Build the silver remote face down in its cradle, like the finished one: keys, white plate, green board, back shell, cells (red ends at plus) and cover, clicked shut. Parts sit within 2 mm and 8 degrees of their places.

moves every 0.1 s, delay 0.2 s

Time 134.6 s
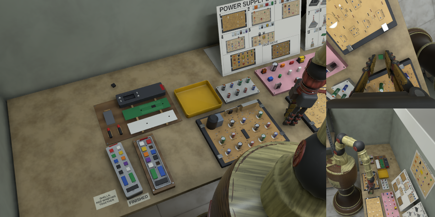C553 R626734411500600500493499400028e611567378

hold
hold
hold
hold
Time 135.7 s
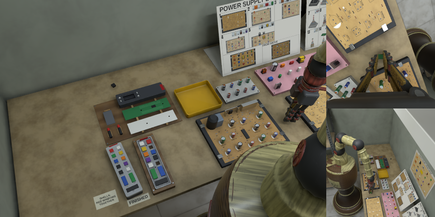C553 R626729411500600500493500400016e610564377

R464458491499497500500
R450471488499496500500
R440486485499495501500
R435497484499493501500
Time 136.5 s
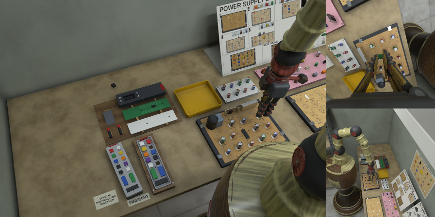C553 R588711402502600500506500400016e585544364

R436499483499494502500
R436500483499494502500
R436500483500493502500
R436499483500493502500
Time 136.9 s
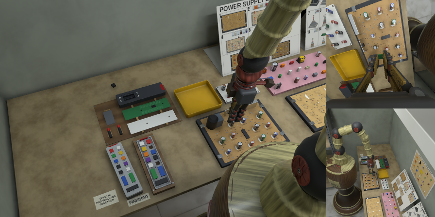C553 R561711396502600500515500401016e569543362

R436499483499493502500
R436499483499493502500
R436499483499493502500
R435499483499494502500
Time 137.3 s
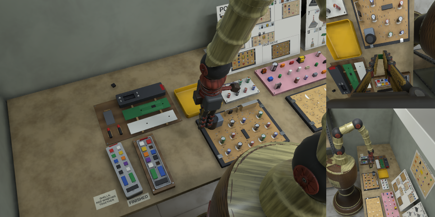C553 R535711389502600500526500403016e552543358

R436501483499494502500
R441507484499495502500
R448514486500496502500
R461523489500497502500
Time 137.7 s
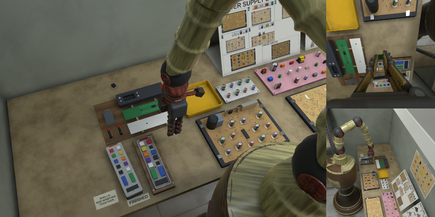C553 R508712383501600500534500406016e537545353

R474530492
R487530496499499501500
R495525498
R499518498
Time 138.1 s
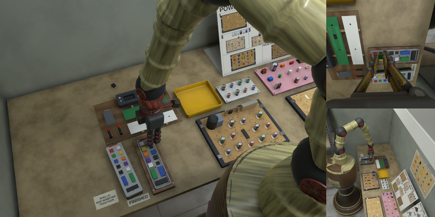C553 R493722379501600500538500407016e524554353

R500511499
R500504499
hold
hold
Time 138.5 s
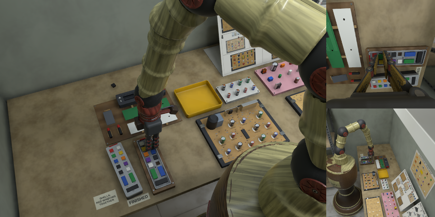C553 R492729379500600500538499407016e519561356

hold
hold
hold
R502498499
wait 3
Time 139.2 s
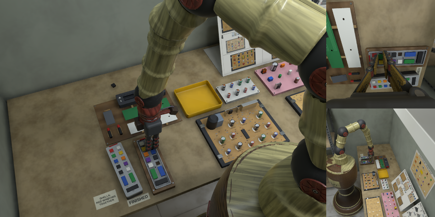C553 R492730379500600500538500407016e519562356

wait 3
R501500499
R501501499500501500500
R501501499
R500500500
R500500499
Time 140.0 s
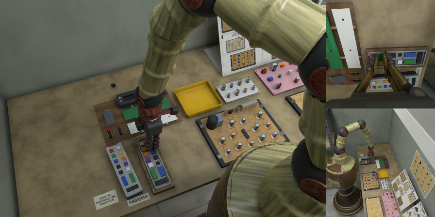C553 R493730379500600499537499407016e519562356

R501500499
hold
hold
hold
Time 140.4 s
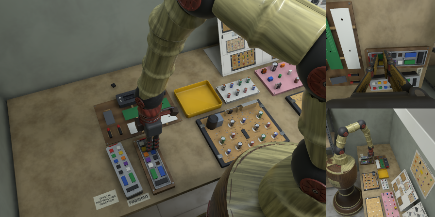C553 R493731379500600499537499407016e519563356

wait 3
R500498499501500500510
R500498499501500500507
Re503502498
R501498500500500501500
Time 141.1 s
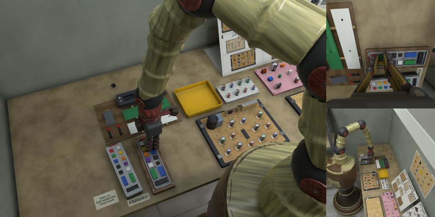C553 R493731379501600500537500407016e519562356

hold
hold
hold
hold
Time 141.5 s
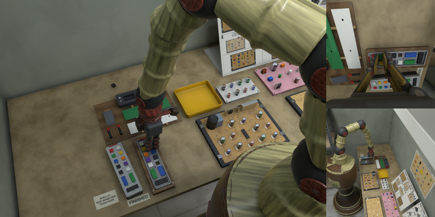C553 R493731379500600500537500407016e520562356

R501497498500500500512
R501492498
R500484500
R497474505
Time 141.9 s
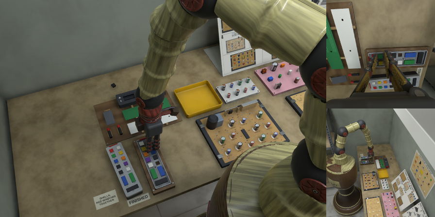C553 R493730379500600500537500407023e520562356

R493467513500499500500
R485470528500498500500
R477478542500496499500
R472488551500495499500
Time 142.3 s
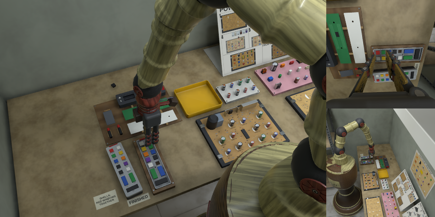C553 R490719383499600500538501407034e523556354

R470495554500494500500
R471498555500494500500
R471498554501495500500
R471497554501495501500
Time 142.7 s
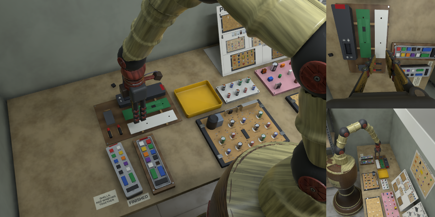C553 R478716405500600499545499411034e521559361

R470497553501494501500
R470498554501494501500
R471499553501494501500
R473500550501495501500
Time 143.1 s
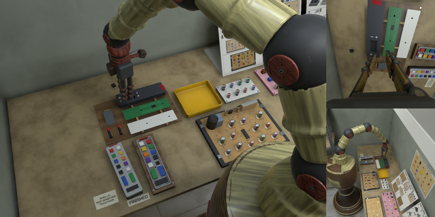C553 R465716428501600499552499415034e516570372

R475503546502496501500
R481512536502497501500
R486520525
R492523513501499501500
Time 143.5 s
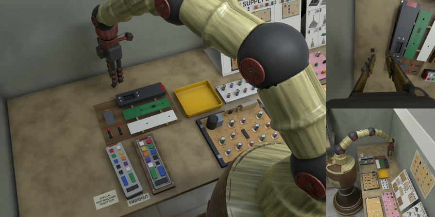C553 R454717450500600499558499419034e511586383

R496521506
R499515501
R501509499
R501503498
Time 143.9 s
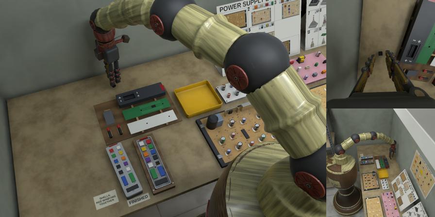C553 R451727456500600499559499419034e509601387

R501500498501500500500
hold
hold
hold
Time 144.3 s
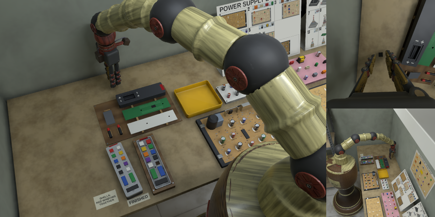C553 R451729456500600500559500419034e508603387

hold
hold
R501497498
hold
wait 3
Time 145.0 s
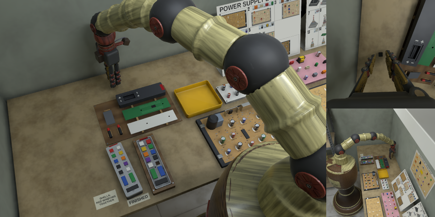C553 R451729455500600500559500419034e508602387

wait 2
R502502499500500500496
R502507499
R502510499500501500500
R501508499
R501504500
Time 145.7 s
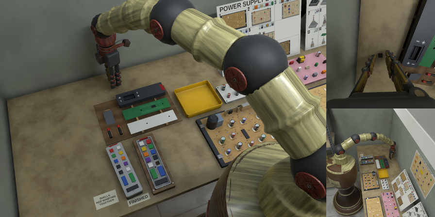C553 R451732455500600500559500419031e508604387

R501502499
R501500499
hold
R500498499500500500482
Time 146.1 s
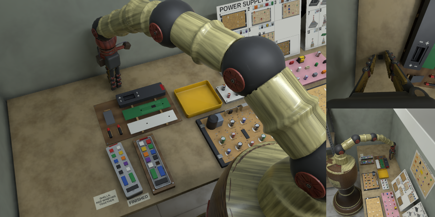C553 R451734456500600500558500419030e508606388

hold
hold
hold
hold
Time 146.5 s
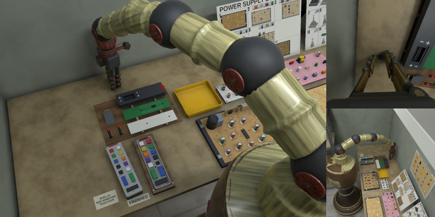C553 R451735456500600500558499419029e508607388

hold
hold
hold
hold
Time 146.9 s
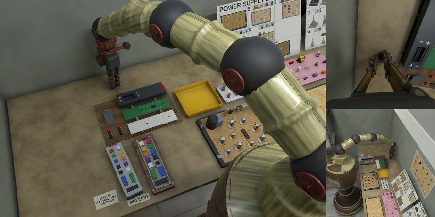C553 R451735456500600500558500419016e508607388

hold
R501491498
R502483498
R502471496500499500500
R505465491500497500500
R510460480500493500500
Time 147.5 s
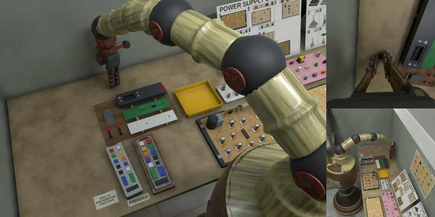C553 R451732455500600500558500419016e508604387

R517461468500488500500
R524472455500482499500
R528486448499478499500
R530497445499477499500
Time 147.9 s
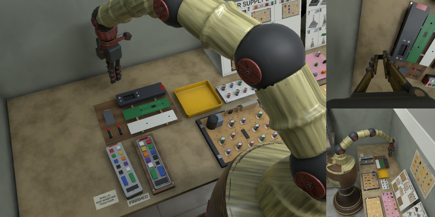C553 R455717448499600501566501425016e511585382

R529499445499476499500
R529499444499476499500
R529498444499476499500
R530499444499476499500
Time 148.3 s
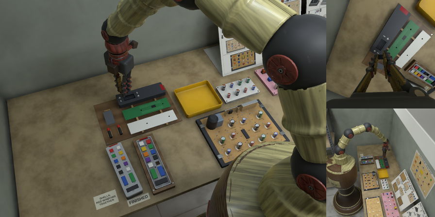C553 R466714426499600501587501451016e517568371

R530499444499476499500
R529499444499476499500
R529498444500476500500
R529499445500477500500
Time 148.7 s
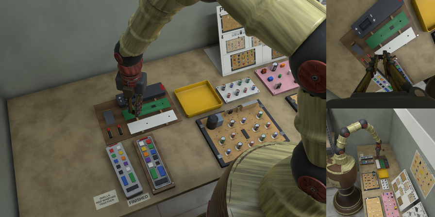C553 R479714402500600500599500484016e521557360

R529500446499477500500
R527504450499480499500
R523511455499485499500
R517519466499490499500
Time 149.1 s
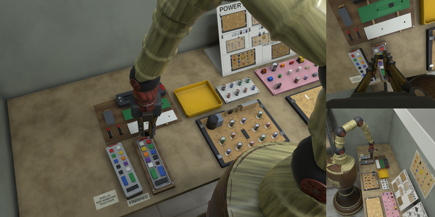C553 R491714379499600501598500519016e526550349

R512525478499493500500
R507525488
R504522495
R502515498
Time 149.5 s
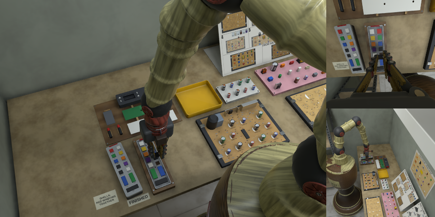C553 R498722364501600500593500536016e524553345

R501509499
hold
R501499499
hold
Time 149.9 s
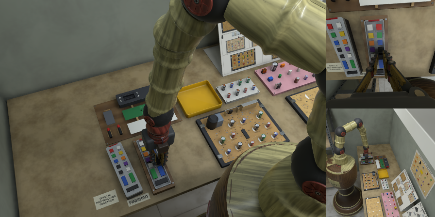C553 R499729363500600500593500537016e520558348

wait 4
R501499500
hold
R500499500
R500499500
hold
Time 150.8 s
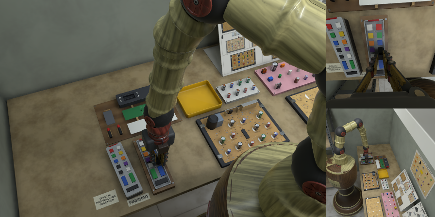C553 R499729363500600500593500536016e520559348

hold
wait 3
R501499500500499500500
R501500500
R501501500
